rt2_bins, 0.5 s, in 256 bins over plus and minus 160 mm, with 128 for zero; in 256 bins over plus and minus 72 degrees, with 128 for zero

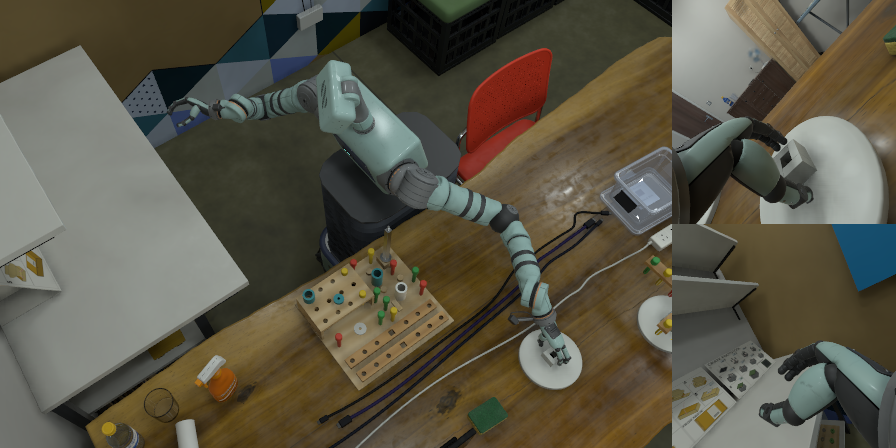R 525 -427 269, 97 -4 -23, 0 -99 15, 42, tips 13 12 104, 18 67 105, 3 67 105. L 47 801 45, 0 20 -98, -2 -98 -20, 61, tips 13 -5 105, 18 -78 105, 3 -79 105. Base. Camera 849 931 1809, -28 -41 -87, -80 60 -3

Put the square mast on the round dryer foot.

0 128 128 128 128 128 128 121 128 128 128 128 128 128 128 128 128 128 132 160 128 128 128 78 128 125 128 128 131 128 128 131 128 128 128 128
